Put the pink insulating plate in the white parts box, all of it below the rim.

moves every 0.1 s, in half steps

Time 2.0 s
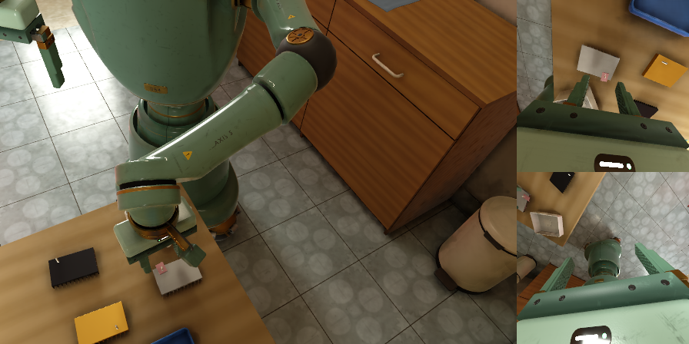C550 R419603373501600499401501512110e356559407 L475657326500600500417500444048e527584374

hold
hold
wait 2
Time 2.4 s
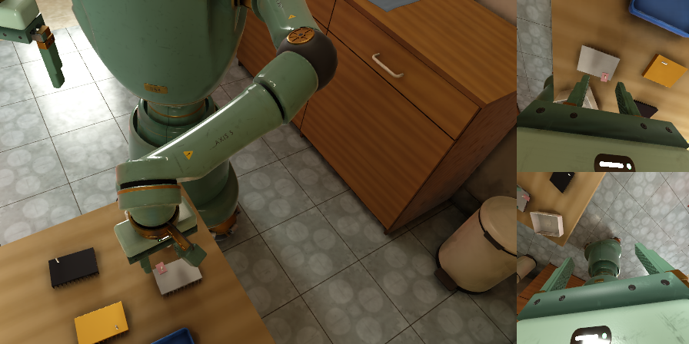C550 R419603373501600499401501512110e356559407 L475657326500600500417500444048e527584374

hold
L499498503
hold
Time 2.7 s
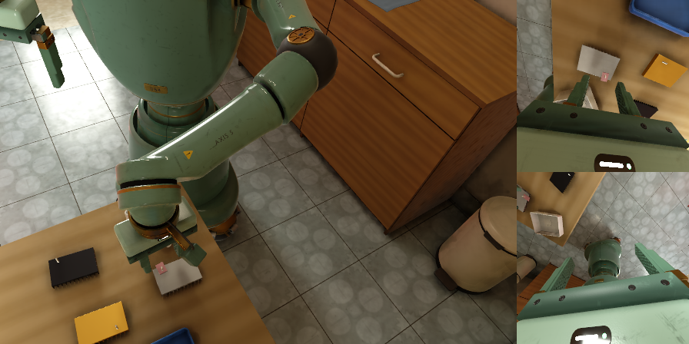C550 R419603373501600499401501512110e356559407 L475657326500600500417500444048e527584374

hold
L500500500500500500496
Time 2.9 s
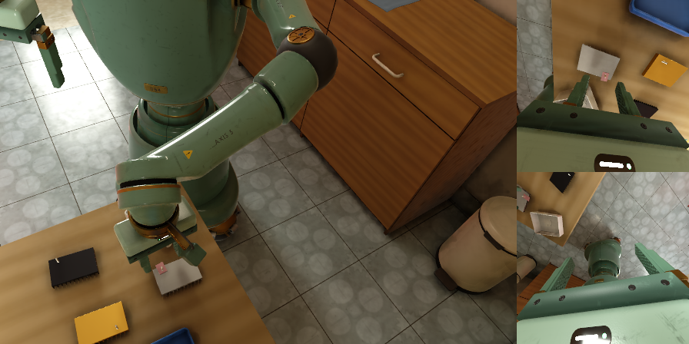C550 R419603373501600499401501512110e356559407 L475657326500600500417500444047e527584374

L496510500
L494520501500502500496
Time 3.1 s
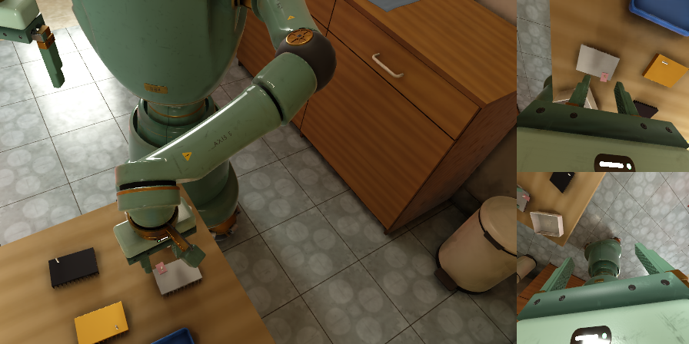C550 R419603373501600499401501512110e356559407 L474659326500600500417500444040e527584374

L494528501
L496530500497500499496
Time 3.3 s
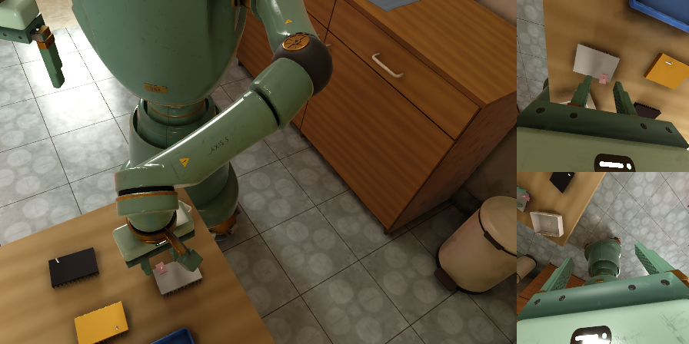C550 R419603373501600499401501512110e356559407 L474662326500600500416500445036e526586374

L498528501
L501524502500500500496
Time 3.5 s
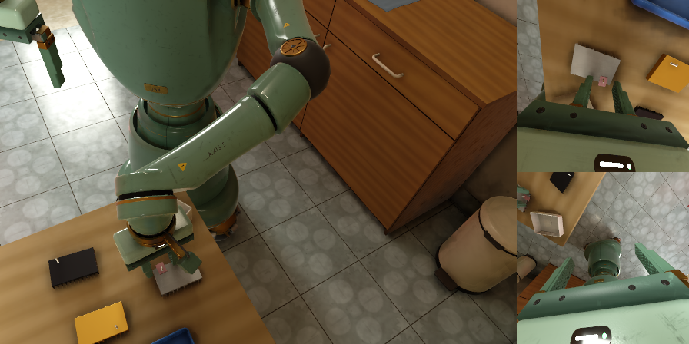C550 R419603373501600499401501512110e356559407 L474665326500600499417500445032e525588373

L501516502
L500510500500500500496
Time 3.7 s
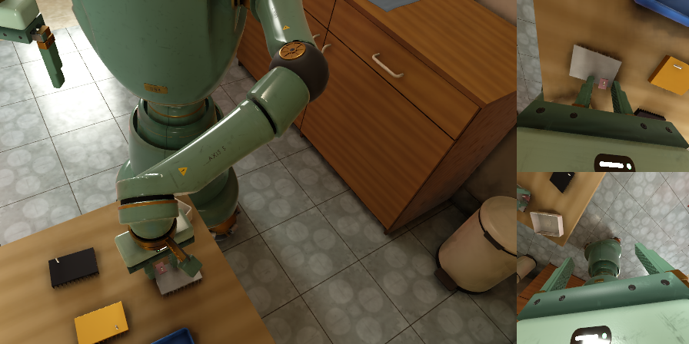C550 R419603373501600499401501512110e356559407 L474666326500600500417500445028e525589373

hold
L500502500500500500496
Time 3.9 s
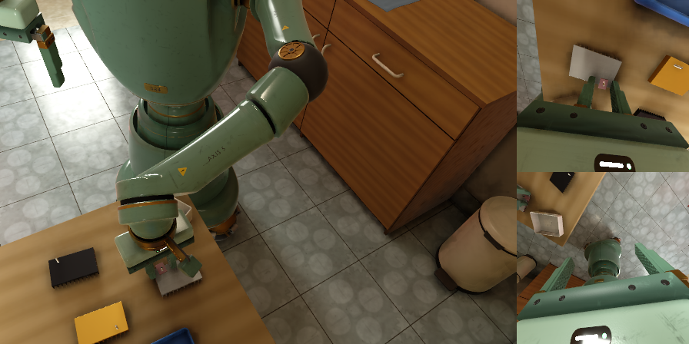C550 R419603373501600499401501512110e356559407 L474666326500600500417500445024e525590373

R500500500
L501502502500500500496
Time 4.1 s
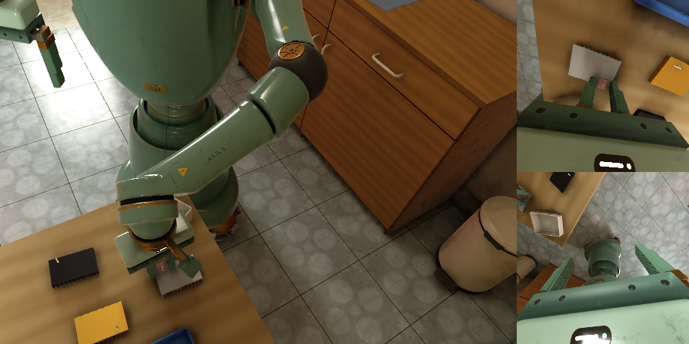C550 R419603373501600499401501512110e356559407 L474666326500600500417500445020e525590373

hold
L501502502500500500496
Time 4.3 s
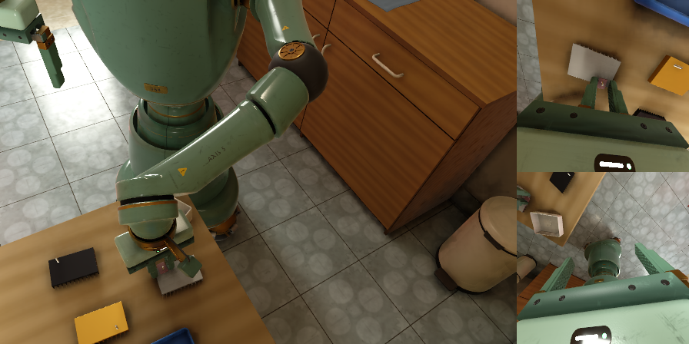C550 R419603373501600499401501512110e356559407 L474666326500600500417500445017e525590373

hold
L501502502500500500496
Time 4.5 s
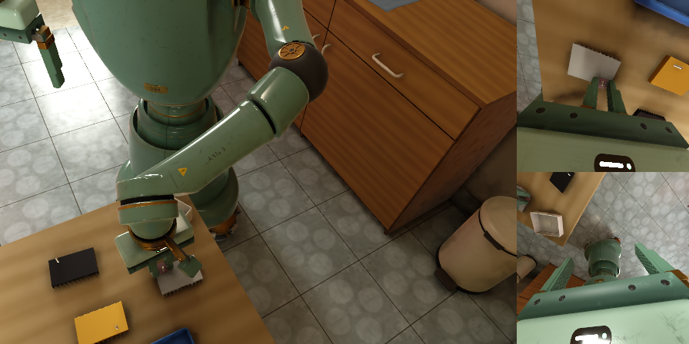C550 R419603373501600499401501512110e356559407 L474666326500600500417500445014e525590373

hold
L501502502500500500496
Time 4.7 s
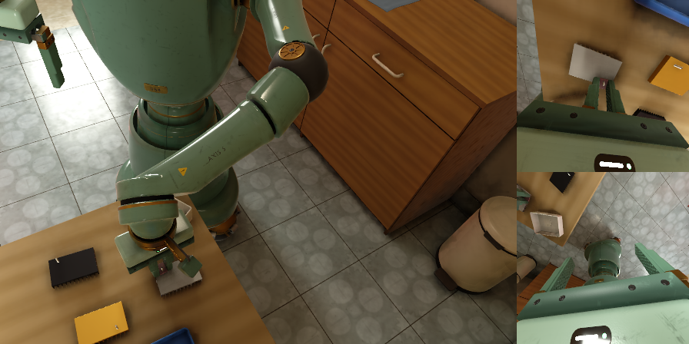C550 R419603373501600499401501512110e356559407 L474666326500600500417500445013e525590373

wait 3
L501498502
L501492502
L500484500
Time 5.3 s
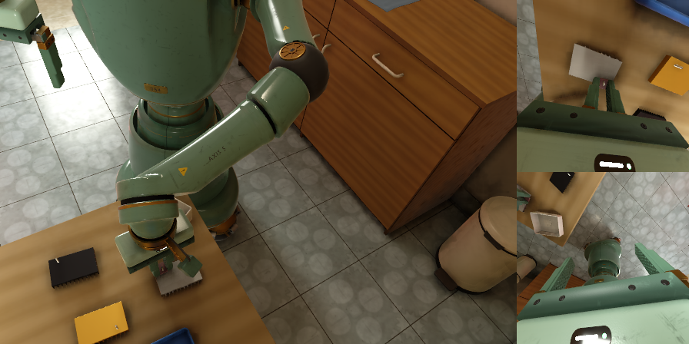C550 R419603373501600500401501512110e356559407 L474666326500600500417500445013e525589373

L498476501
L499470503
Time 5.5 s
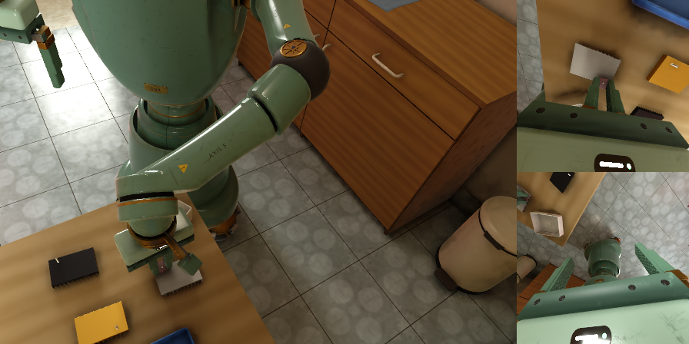C550 R419603373501600499401501512110e356559407 L474664326500600500417500445013e525588373

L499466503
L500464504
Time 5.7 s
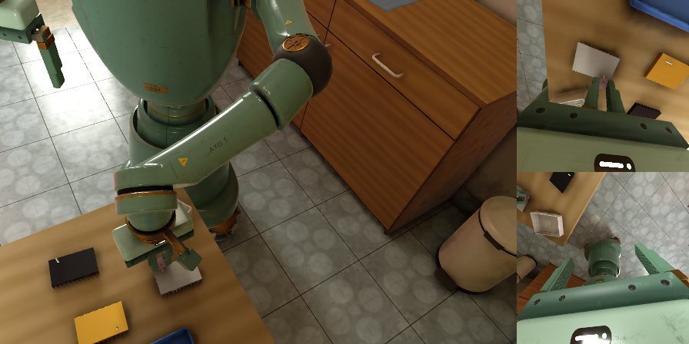C550 R419603373501600499401501512110e356559407 L474660326500600500417500445014e526586374

L499468510
L498480508
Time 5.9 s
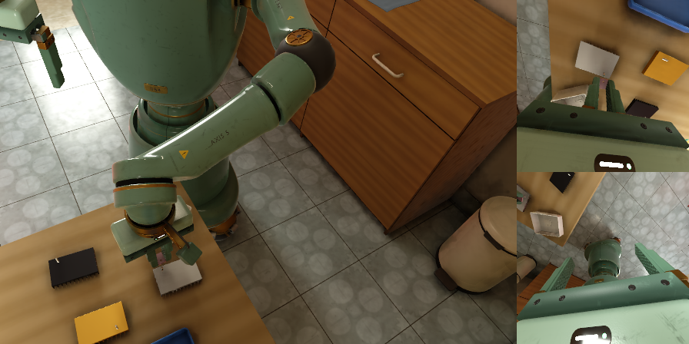C550 R419603373501600499401501512110e356559407 L474657327500600500417500445013e527584374

hold
hold
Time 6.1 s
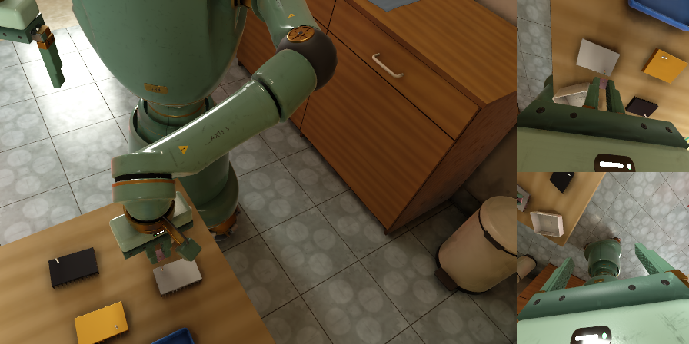C550 R419603373501600499401501512110e356559407 L473656328500600500417500445013e527584374

L491488525500494500500e505478504
L481478553500486500500
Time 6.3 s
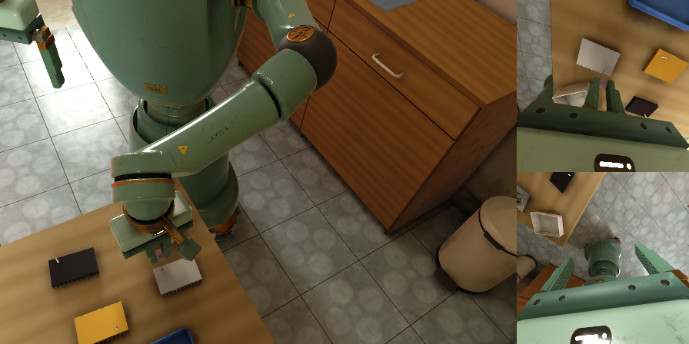C550 R419603373501600500401501512110e356559407 L473656329500600500418500443013e527582374

L473478576500480500500
L468488588500478500500
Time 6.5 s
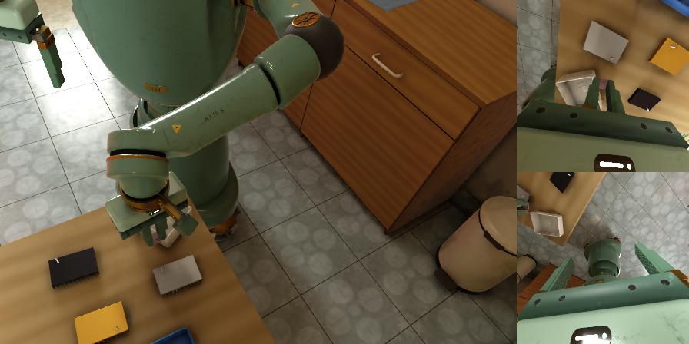C550 R419603373501600499401501512110e356559407 L470653337500600499422500438013e529578375

L470500587500478500500
L472508579501480502500
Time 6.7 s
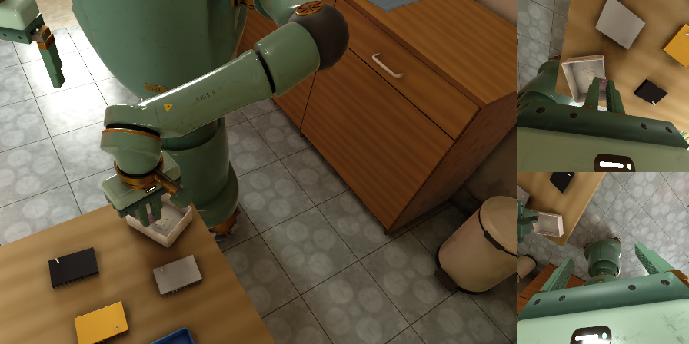C550 R419603373501600500401501512110e356559407 L467653346500600499427499432013e529574376

L477516563503484501500
L485520543503488501500
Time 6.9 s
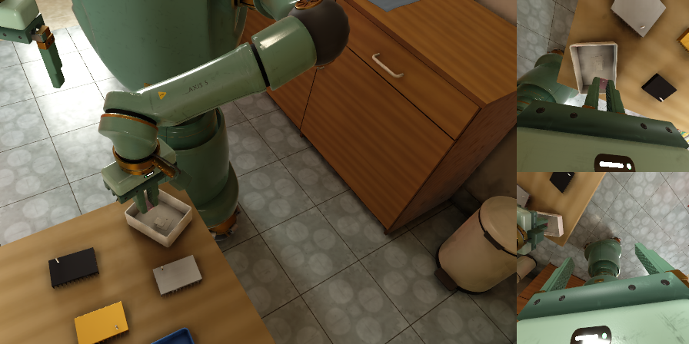C550 R419603373501600500401501512110e356559407 L465655352500600499431500428013e528573377

L492514523500492500500
hold
